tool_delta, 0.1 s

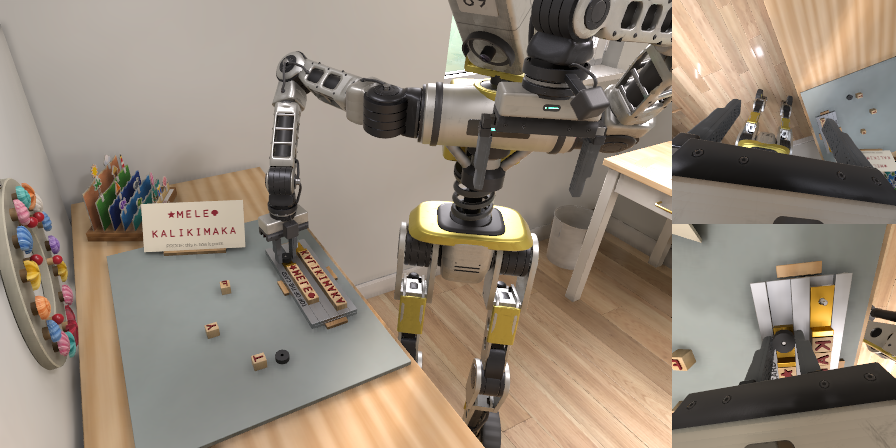R -122 720 968, 0 100 -1, 83 1 56, 28. L 248 291 551, 0 100 0, -99 0 16, 110. Base. Camera 766, 0 54 84, 100 0 0

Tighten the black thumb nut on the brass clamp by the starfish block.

R501501500500500501472 L500500500
